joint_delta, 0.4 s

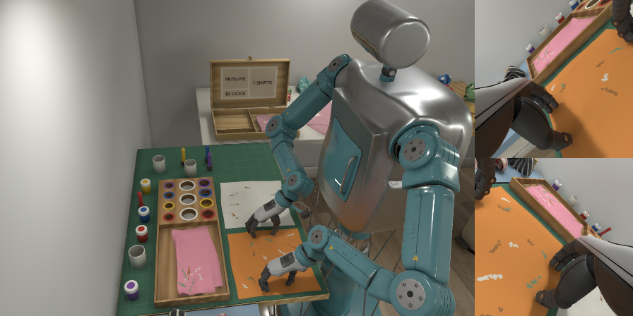R joints 42 13 -92 103 -1 -90 92, 346 12 780, 0 0 -100, 100 0 0, 50, tips 15 14 124, 21 79 125, 4 79 125. L joints 34 55 -82 123 -2 -67 86, 347 212 781, 0 0 -100, -100 0 0, 51, tips 15 -14 125, 21 -79 126, 4 -80 126. Torso joints 345. Base. Camera 598 814 1696, -15 -80 -59, -99 15 4

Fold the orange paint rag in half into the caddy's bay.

R497501498494496507502501t500500500i500500500m500500500 L497495500489495506502501t500500500i500500500m500500500
